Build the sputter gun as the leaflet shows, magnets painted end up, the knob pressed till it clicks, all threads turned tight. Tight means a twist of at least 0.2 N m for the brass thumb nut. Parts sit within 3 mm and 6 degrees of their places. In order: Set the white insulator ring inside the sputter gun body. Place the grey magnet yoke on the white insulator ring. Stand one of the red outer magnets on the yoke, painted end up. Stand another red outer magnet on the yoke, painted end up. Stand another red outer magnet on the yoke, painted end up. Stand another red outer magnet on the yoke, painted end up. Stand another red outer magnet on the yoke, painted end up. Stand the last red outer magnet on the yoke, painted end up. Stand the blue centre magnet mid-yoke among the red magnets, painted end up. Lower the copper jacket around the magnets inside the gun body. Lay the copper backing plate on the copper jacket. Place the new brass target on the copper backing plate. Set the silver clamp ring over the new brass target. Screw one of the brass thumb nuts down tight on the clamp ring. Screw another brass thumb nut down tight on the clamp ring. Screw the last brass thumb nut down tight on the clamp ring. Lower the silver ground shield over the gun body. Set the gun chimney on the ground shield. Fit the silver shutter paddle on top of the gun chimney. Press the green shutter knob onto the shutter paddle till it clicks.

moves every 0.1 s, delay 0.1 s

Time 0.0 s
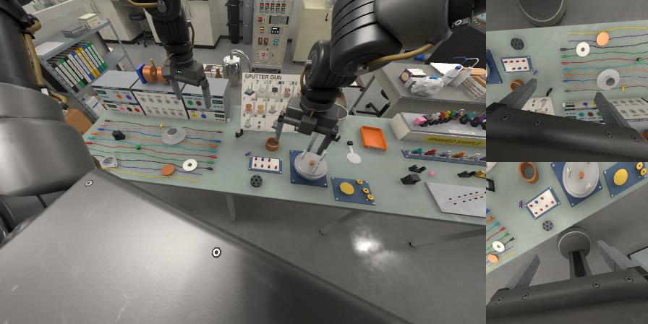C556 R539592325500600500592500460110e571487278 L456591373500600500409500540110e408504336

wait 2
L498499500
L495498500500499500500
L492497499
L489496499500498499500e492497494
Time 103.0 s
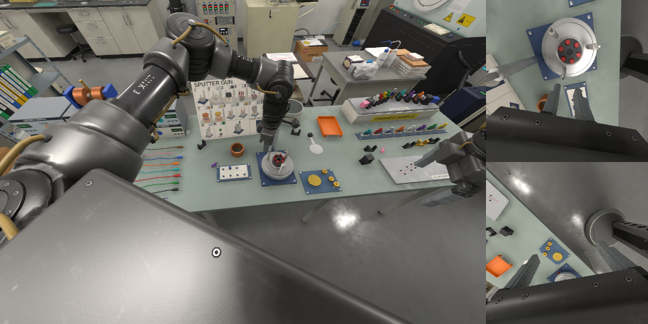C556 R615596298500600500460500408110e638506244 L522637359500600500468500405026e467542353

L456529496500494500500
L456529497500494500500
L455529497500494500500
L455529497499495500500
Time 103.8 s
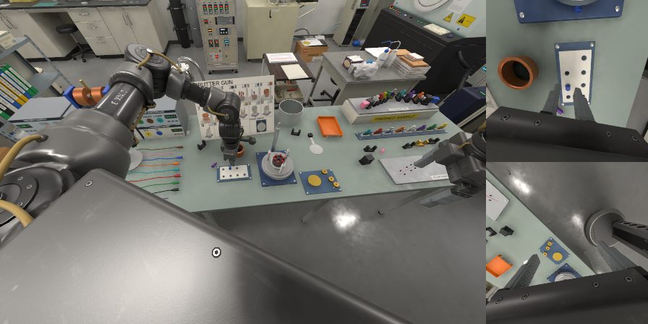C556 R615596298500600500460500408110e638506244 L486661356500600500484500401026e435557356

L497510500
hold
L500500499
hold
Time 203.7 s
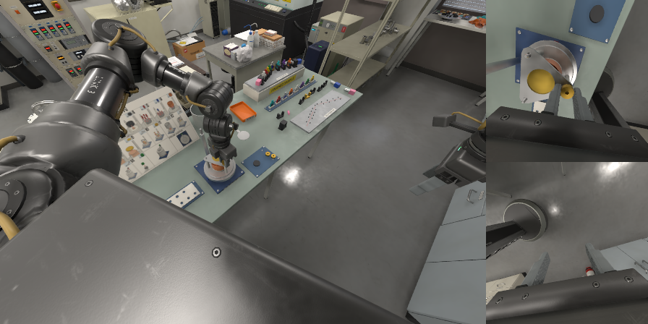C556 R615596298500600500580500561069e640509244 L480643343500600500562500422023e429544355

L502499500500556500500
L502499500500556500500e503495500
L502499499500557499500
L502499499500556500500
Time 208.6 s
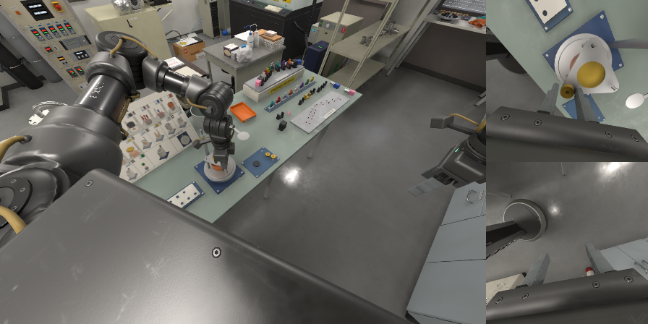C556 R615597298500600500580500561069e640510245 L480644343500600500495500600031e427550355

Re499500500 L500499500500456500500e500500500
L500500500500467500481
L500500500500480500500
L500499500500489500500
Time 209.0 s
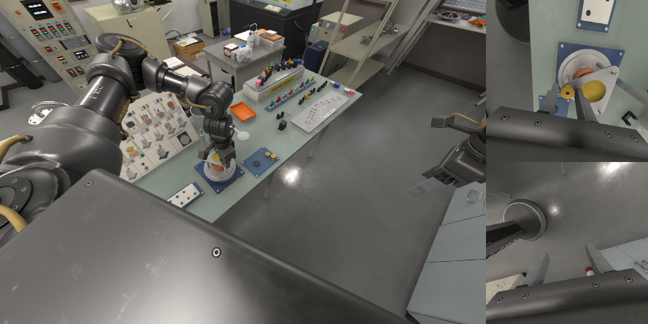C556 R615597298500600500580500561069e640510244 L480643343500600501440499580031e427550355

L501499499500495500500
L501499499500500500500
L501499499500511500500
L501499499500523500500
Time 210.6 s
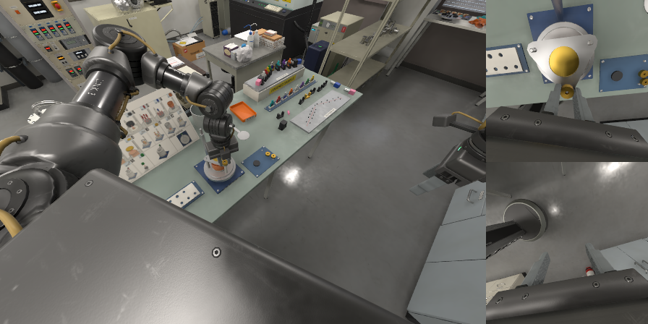C556 R615596298500600500580500561069e640509244 L480643343500600500596500530024e428546355

L501499500500555500500e502494500
L501499500500554500500
L501498500500554500500
L501498500500554500500
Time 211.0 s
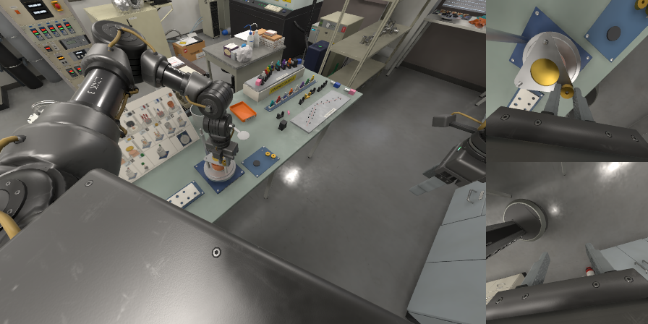C556 R615596298500600500580500561069e640509244 L480643343500600500588500453024e428545355

L501498500500554500500
L501498500501553500500e502494500
L501498500501554500500
L502498500500554500500
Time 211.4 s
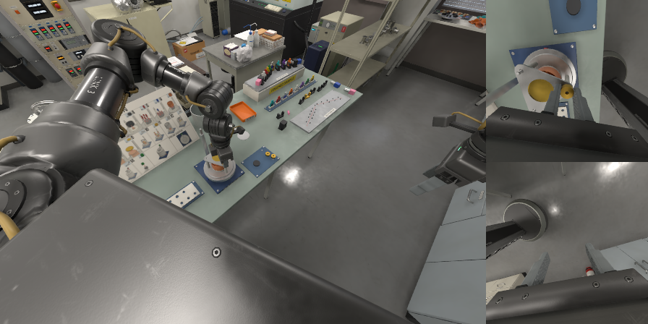C556 R615596298500600500580500561069e640509244 L480643343500600500539500408024e429544355

L502498499500554500500
L502498499500554500500e503494500
L502498499500554500500
L501498499500552500500
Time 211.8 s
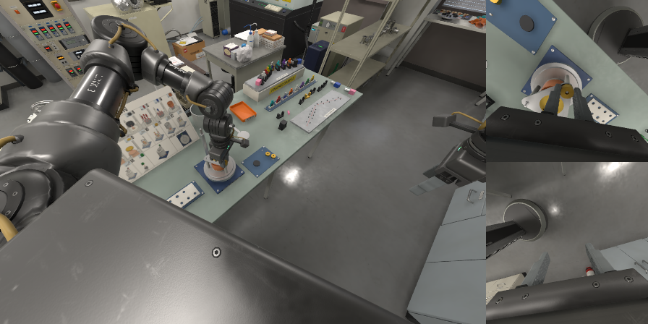C556 R615596298500600500580500561069e640509244 L480643343500600500454500411023e430543355

L501498499500541500500
L501498499500530500500
L501498499500525500500e501495500
L501498499500522500500
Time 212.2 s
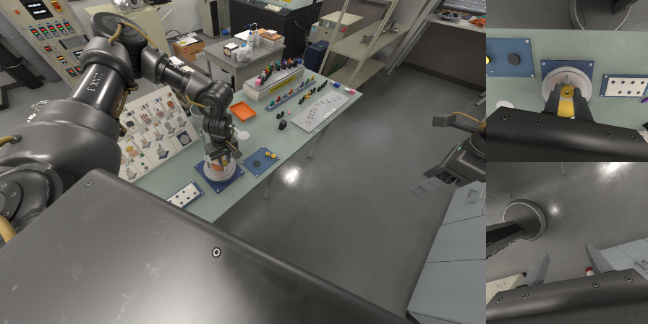C556 R615596298500600500580500561069e639509244 L480643343500600500412500453023e430542355

L501498499500514500500
hold
hold
L501498499500501500510
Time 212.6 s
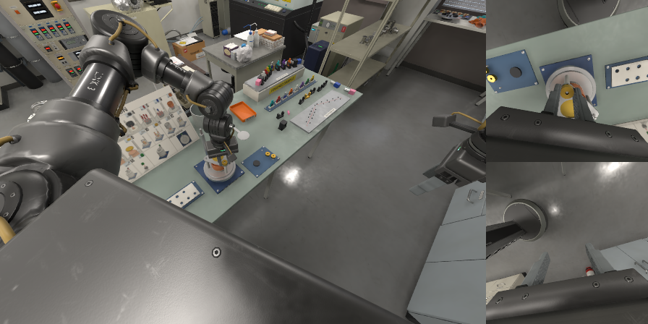C556 R615596298500600500580500561069e639509244 L480643343500600500404500472024e430541355

hold
hold
hold
hold
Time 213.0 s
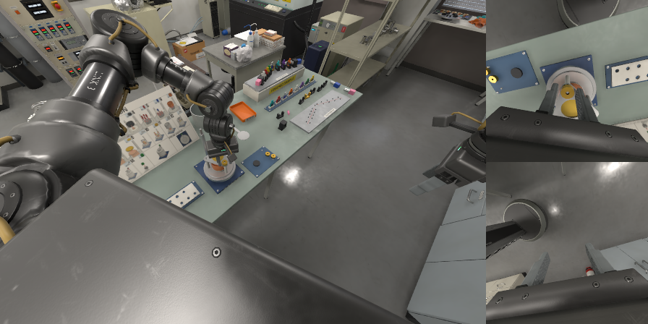C556 R615596298500600500580500561069e639509244 L480642343500600501404500472034e430541355

hold
hold
L501491501
L503482502500498500500
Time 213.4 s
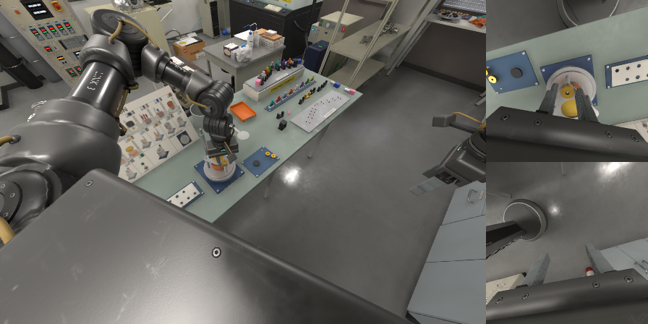C556 R615596298500600500580500561069e639509244 L480642343500600500404500473034e430541355

L508482505500489500500
L511488507500479500500
L517492511500468500500
L521495515500461500504
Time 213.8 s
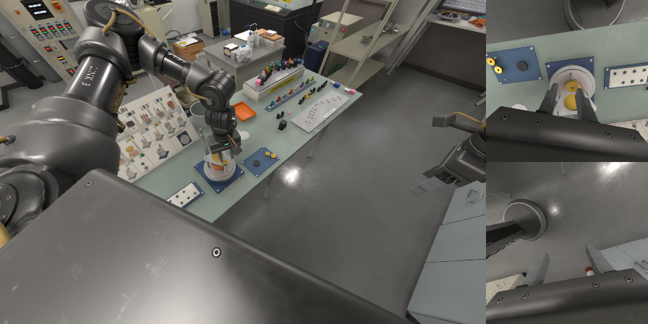C556 R615596298500600500580500561069e640509245 L482637345500600500407500462034e431537355

L526500519499458500500e521503502
L529504520499458500500e525505502
L524506516500457500500e520509502
L516507511501457500500e512510502
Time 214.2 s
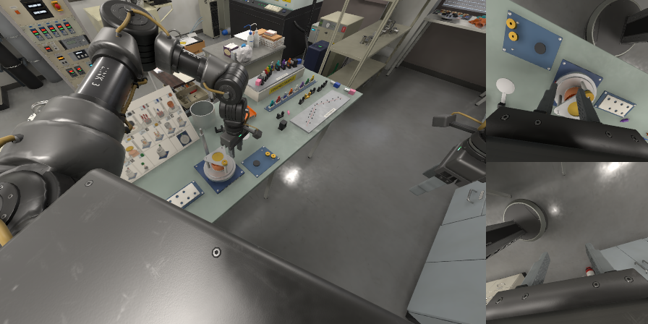C556 R615596298500600500580500561069e639509244 L493636353500600499448499415038e440538355

L512509509501457500500
L513510509501458499500
L515512510500458499500
L518514512500458500500
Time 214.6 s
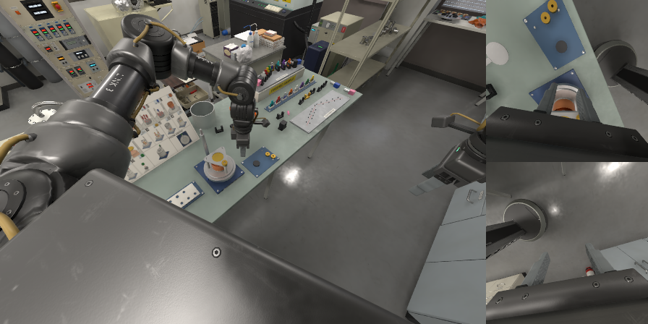C556 R615597298500600500580500561069e640509244 L500640357500600500508500400038e446544356

L519515513500457500500
L520515513500457500500
L519514513500457500500
L518515513500457500500
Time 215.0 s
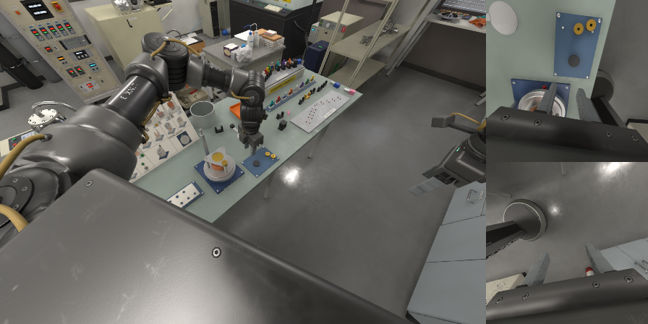C556 R615597298500600500580500561069e639509244 L507646363500600499564499423038e452551356

L518515513501458500500
L519515513501458500500
L519515513500457500500
L519514513500458500500
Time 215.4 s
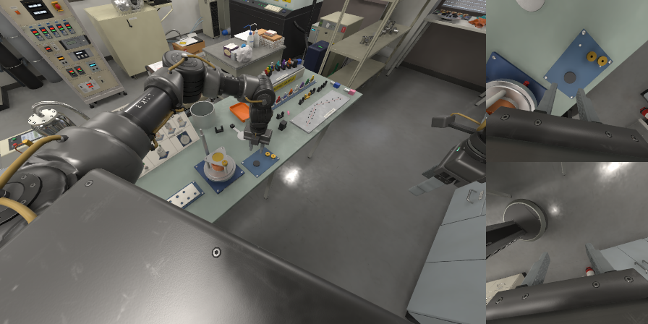C556 R615597298500600500580500561069e640509244 L514651367500600499595500468038e461560354

L519514513500458500500e527509492
L518515513501458500500e529508491
L519514513501458500500
L518514512500458500500
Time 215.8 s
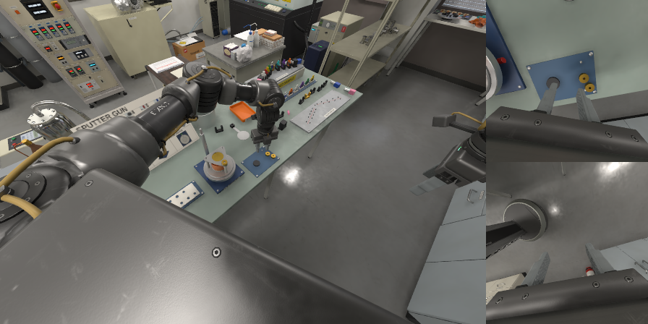C556 R615596298500600500580500561069e639509244 L523658374500600499593500537038e472565351

L515512510500461500500
L510510508500466500500
L508512506501480500500
L506515504501492500500
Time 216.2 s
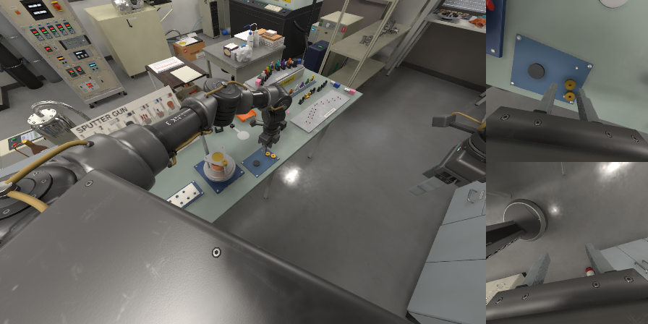C556 R615596298500600500580500561069e639509244 L529663378501600499559500581038e484572345

L504510502
hold
L500500501
hold
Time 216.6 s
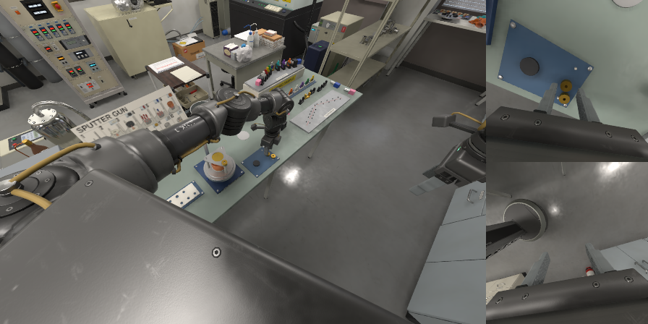C556 R615596298500600500580500561069e639509244 L531667379500600500553500585038e490575341

hold
hold
hold
L500506499
